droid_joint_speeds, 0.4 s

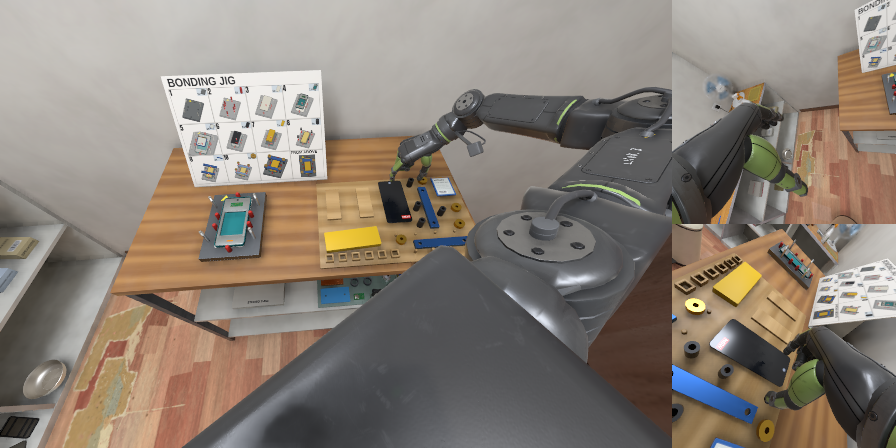R joints 65 92 -88 83 135 -58 -88, 360 -504 72, 2 0 -100, 53 85 1, 43, tips 15 7 125, 15 87 126, 6 44 75, -10 40 66, -21 39 59. L joints 126 70 -74 100 92 -105 31, 401 368 479, 0 0 -100, -100 0 0, 96, tips 15 12 123, 21 -106 124, 4 -106 125, -13 -107 122, -28 -104 102. Torso joints 425. Base. Head -37 56. Camera 78 -43 581, 45 -33 -83, -60 -80 0

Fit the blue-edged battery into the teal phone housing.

[-0.14, -0.04, -0.08, -0.82, 0.40, -0.49, -0.73, 0.55, 0.000, 0.000, 0.000, 0.000, 0.000, 0.000, 0.000, 0.000, 0.000, 0.000, 0.000, 0.000, 0.000, 0.000, 0.000, 0.00, 0.00, 0.00, 0.00, 0.00, 0.00, 0.00, 0.00, 0.000, 0.000, 0.000, 0.000, 0.000, 0.000, 0.000, 0.000, 0.000, 0.000, 0.000, 0.000, 0.000, 0.000, 0.000, 0.000, 0.000, 0.000, 0.000, 0.00, 0.00]
